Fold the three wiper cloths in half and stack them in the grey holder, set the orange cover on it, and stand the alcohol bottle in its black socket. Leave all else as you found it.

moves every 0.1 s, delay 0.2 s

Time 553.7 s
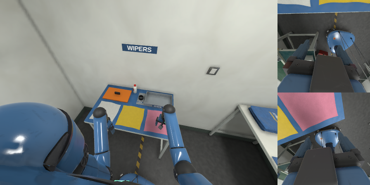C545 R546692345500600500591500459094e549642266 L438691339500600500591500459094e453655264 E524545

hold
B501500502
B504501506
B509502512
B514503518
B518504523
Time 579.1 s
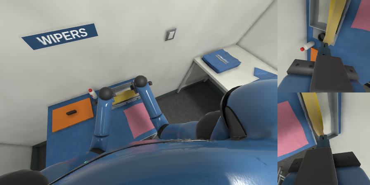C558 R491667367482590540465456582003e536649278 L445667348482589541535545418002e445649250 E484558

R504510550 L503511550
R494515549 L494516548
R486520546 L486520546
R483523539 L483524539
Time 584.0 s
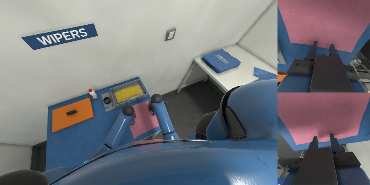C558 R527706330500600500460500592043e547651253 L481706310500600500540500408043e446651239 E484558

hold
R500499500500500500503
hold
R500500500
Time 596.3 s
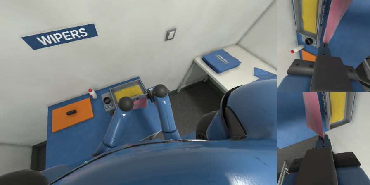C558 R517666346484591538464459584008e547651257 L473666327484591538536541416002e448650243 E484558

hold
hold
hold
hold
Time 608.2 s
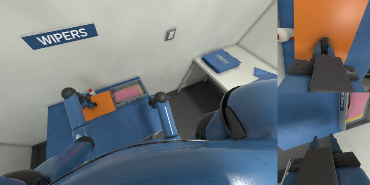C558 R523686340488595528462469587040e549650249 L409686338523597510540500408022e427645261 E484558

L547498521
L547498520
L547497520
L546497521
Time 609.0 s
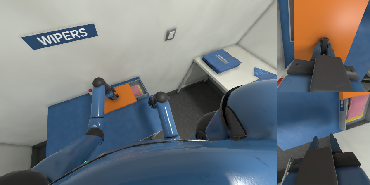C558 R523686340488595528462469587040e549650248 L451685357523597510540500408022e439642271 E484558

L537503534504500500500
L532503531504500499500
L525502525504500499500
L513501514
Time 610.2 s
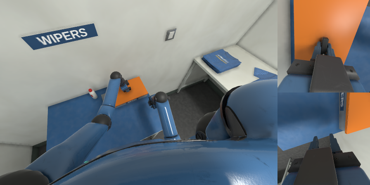C558 R523686340488595528462469587040e549650248 L473688376524595517540507408022e449632286 E484558

L499508502
L497504506
L496501510
L498502508498500500500
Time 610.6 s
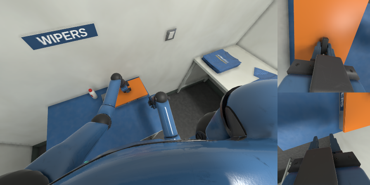C558 R523686340488595528462469587040e549650248 L473693377525595518539507408022e449631287 E484558

L499505503496500499500
L500504501497500498500
L501503501497500499500
L505502502
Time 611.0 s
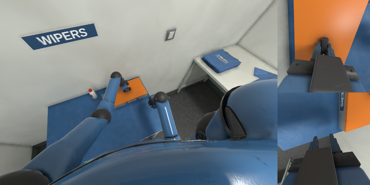C558 R523686340488595528462469587040e548650248 L472695380526596514539503408022e449627292 E484558

L508501502
L506503501499500502500
L502505500499500503500
L500502499499500502500
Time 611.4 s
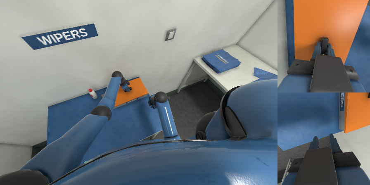C558 R523686340488595528462469587040e549650249 L475696380526596512539500408022e450624296 E484558

hold
hold
L500500499500500500515
L500500500500500500514
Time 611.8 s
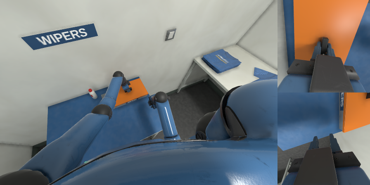C558 R523686340488595528462469587040e548650248 L475697380524597510539500408022e451623297 E484558

hold
hold
hold
L500500500
L500491500500499500510
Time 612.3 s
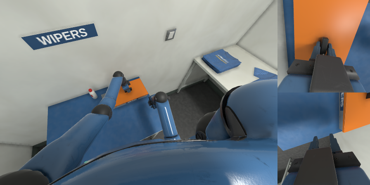C558 R523686340488595528462469587040e548650249 L475697380524597510539500408033e451623297 E484558

L499475500
L492468499501493500518
L480472497501481500500
L470479497502473499516
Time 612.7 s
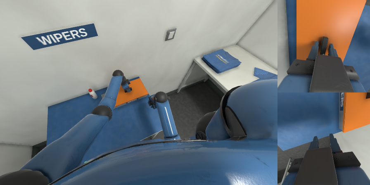C558 R523686340488595528462469587040e549650248 L475694380523597511540500408036e450624295 E484558

L466487497502470499500
L465493497502469499504
L465494497503468499500
L466493497503468499504
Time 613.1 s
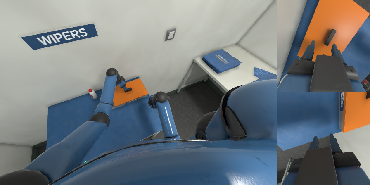C558 R523686340488595528462469587040e549650249 L463682379518596521570502429057e446632287 E484558

L466493497502469499500
L466494497502469499504
L466494497502469499500
L463493497503469499505
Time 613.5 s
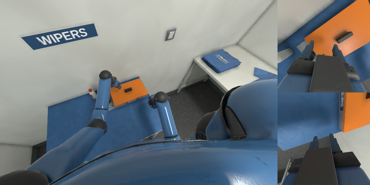C558 R523686340488595528462469587040e548650249 L448679378507595532595503470065e442636281 E484558

L457493497503470500500
L452495495502473500504
L447496494501479499500
L445499493501487500504
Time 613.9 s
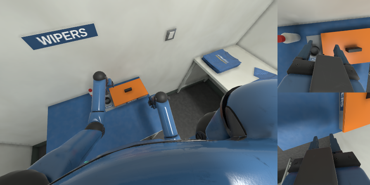C558 R523686340488595528462469587040e549650248 L430676377492593535598502518074e439638278 E484558

L445501493501494500500
L450502493500498500503
L457501494
L471500496
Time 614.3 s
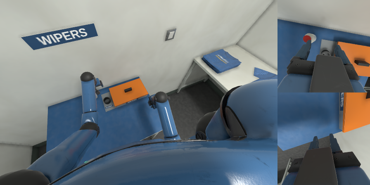C558 R523686340488595528462469587040e549650248 L406675374485593534592500539082e432638277 E484558

L487499499
hold
hold
hold
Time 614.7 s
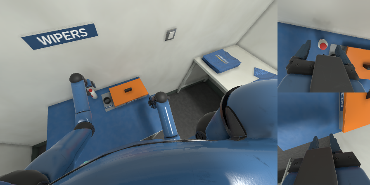C558 R523686340488595528462469587040e549650248 L393676372485593534592500539085e427637278 E484558

hold
hold
L501511500500500500494
L501522500500500500486
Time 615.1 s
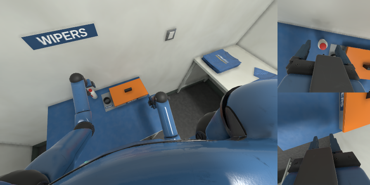C558 R523686340488595528462469587040e549650248 L393676372485593534592500540085e426637278 E484558

L501530500
L500534500501501500481
L500531500
L500524500
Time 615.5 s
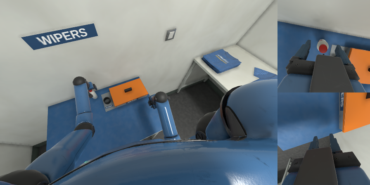C558 R523686340488595528462469587040e548650248 L393686373485593534592500539081e427637277 E484558

L501513500
L501504500
hold
L500499500500500500460
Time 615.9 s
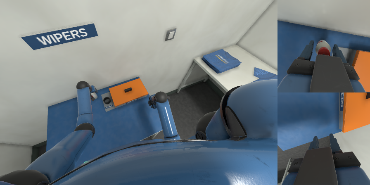C558 R523686340488595528462469587040e549650248 L394695373485593535592500539066e427638276 E484558

L500499500500500500460
L500500500500500500460
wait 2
L500499500500500500460
L500499499500500500490
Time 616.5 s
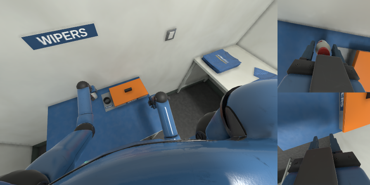C558 R523686340488595528462469587040e549650248 L394695373485593535592500539052e427638276 E484558

L500499499500500500490
L501497500500500500490
L504484499
L510470496
L525471490
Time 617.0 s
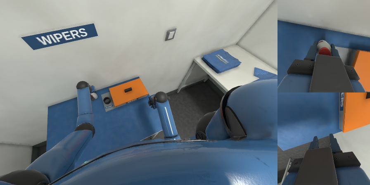C558 R523686340488595528462469587040e549650248 L394695372485593535592500539044e427638276 E484558

L539479484
L547489481
L549497481
L544501483
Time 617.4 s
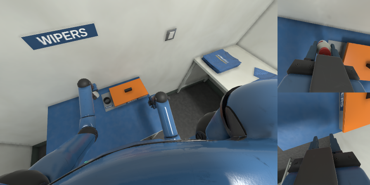C558 R523686340488595528462469587040e549650248 L404684368485593535592500539044e432641271 E484558

L536502486
L520501492
L506500497
hold
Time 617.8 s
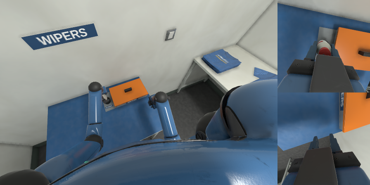C558 R523686340488595528462469587040e548650249 L423683361485593535592500539044e439645263 E484558

hold
L500500500
hold
L500500500
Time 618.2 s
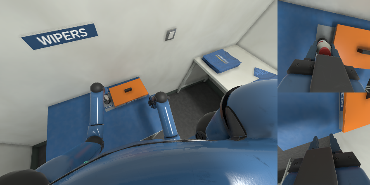C558 R523686340488595528462469587040e549650248 L425683360485593535592500539044e440646262 E484558

L500503500
L500506500500500499500
L500508500
L500510500
L500509500
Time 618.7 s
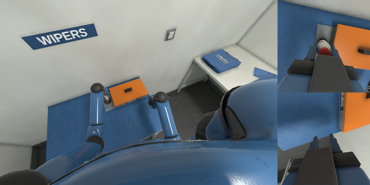C558 R523686340488595528462469587040e549650248 L425685360486593534592500539044e439646262 E484558

L500508500
L500509500
L500510499
L500509500
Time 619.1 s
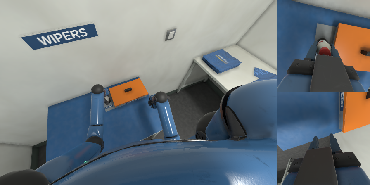C558 R523686340488595528462469587040e549650248 L425689361486593535592499539044e439646261 E484558

L500508500
hold
hold
L500500499
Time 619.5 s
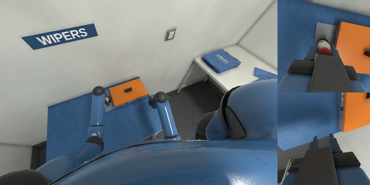C558 R523686340488595528462469587040e549650248 L425694361486593535592499539044e439646261 E484558

hold
L500500499499500500518
hold
hold
hold
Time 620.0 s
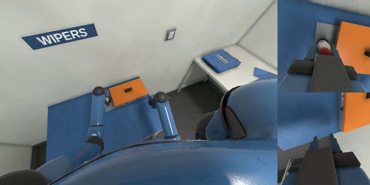C558 R523686340488595528462469587040e549650249 L424694360486593534592500539044e439646261 E484558

hold
hold
L501498500500500500508
L502487496
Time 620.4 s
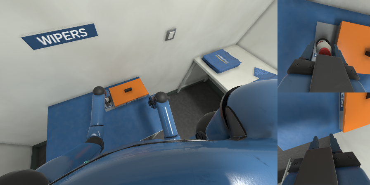C558 R523686340488595528462469587040e549650248 L425694360486593534592500539062e439646261 E484558

L504475491500500500511
L505466486
L505462482500499500504
L502467472
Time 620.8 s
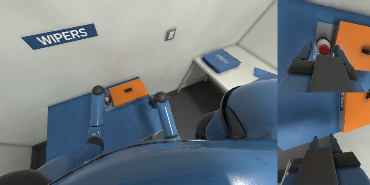C558 R523686340488595528462469587040e549650248 L426688358486593534592500539081e440646260 E484558

L497478463500500500500
L494487457
L492492454
L491494453
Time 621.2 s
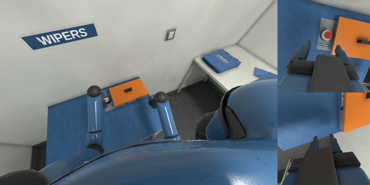C558 R523686340488595528462469587040e548650248 L426675346486593535592499539085e440649252 E484558

L492494455
L493495461
L494496469
L497499482
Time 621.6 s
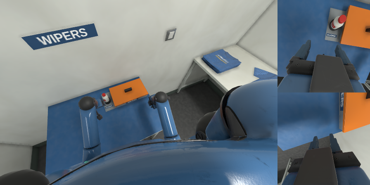C558 R523686340488595528462469587040e549650249 L423671326486593535592499539085e441651235 E484558

L499500494
hold
hold
hold
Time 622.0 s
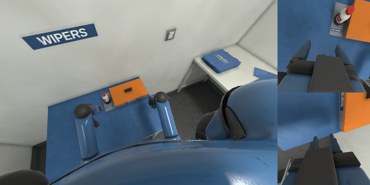C558 R523686340488595528462469587040e549650249 L421670318486593535592499539085e443651227 E484558

hold
hold
hold
hold
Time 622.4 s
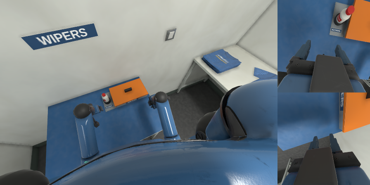C558 R523686340488595528462469587040e549650249 L421670318486593534592500539085e443651227 E484558

hold
hold
hold
hold
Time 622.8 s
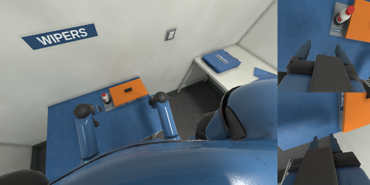C558 R523686340488595528462469587040e549650248 L421670318486593534592500539085e443651227 E484558

hold
hold
hold
hold
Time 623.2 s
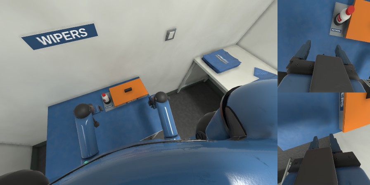C558 R523686340488595528462469587040e549650249 L421670318486593534592500539085e443651227 E484558

done
